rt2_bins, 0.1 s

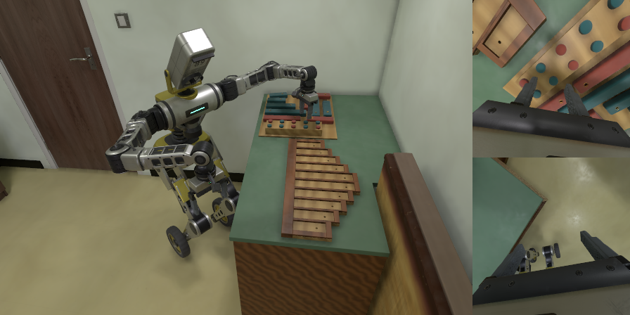R 502 -229 898, 0 0 -100, 0 -100 0, 110. L 321 484 887, 0 0 -100, -97 26 0, 54. Base. Camera 1179 -609 1652, -64 48 -60, 64 77 -7

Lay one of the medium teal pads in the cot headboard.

0 128 128 128 128 128 128 0 125 147 126 127 128 148 130 128 128 128
